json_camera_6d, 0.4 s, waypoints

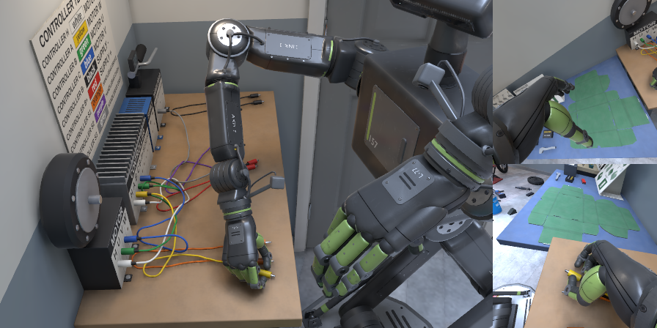R 41 234 938, 44 75 50, -22 63 -75, 8, tips 20 30 106, 18 64 108, 6 43 74, -10 40 66, -21 39 60. L 138 105 508, 2 78 63, 96 -18 19, 96, tips 15 12 123, 21 -106 124, 4 -106 125, -13 -107 122, -28 -104 102. Base. Camera 1634, -2 -78 -63
{"right": {"position": [0.041, 0.234, 0.938], "rotation": [0.873, -0.217, -0.437, -0.219, 0.626, -0.749], "gripper": 0.008, "thumb": [0.020, 0.030, 0.106], "index": [0.018, 0.064, 0.108], "middle": [0.006, 0.043, 0.074], "ring": [-0.010, 0.040, 0.066], "little": [-0.021, 0.039, 0.060]}, "left": {"position": [0.138, 0.105, 0.508], "rotation": [-0.265, -0.601, 0.754, 0.964, -0.184, 0.192], "gripper": 0.096, "thumb": [0.015, 0.012, 0.123], "index": [0.021, -0.106, 0.124], "middle": [0.004, -0.106, 0.125], "ring": [-0.013, -0.107, 0.122], "little": [-0.028, -0.104, 0.102]}, "base": [0.000, 0.000, 0.000]}

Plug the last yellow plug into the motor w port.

{"right": {"position": [0.038, 0.245, 0.935], "rotation": [0.872, -0.228, -0.432, -0.211, 0.623, -0.753], "gripper": 0.008, "thumb": [0.016, 0.030, 0.107], "index": [0.018, 0.064, 0.108], "middle": [0.006, 0.043, 0.074], "ring": [-0.010, 0.040, 0.066], "little": [-0.021, 0.040, 0.059]}, "left": {"position": [0.138, 0.105, 0.508], "rotation": [-0.265, -0.601, 0.754, 0.964, -0.184, 0.192], "gripper": 0.096, "thumb": [0.015, 0.012, 0.123], "index": [0.021, -0.106, 0.124], "middle": [0.004, -0.106, 0.125], "ring": [-0.013, -0.107, 0.122], "little": [-0.028, -0.104, 0.102]}, "base": [0.000, 0.000, 0.000]}
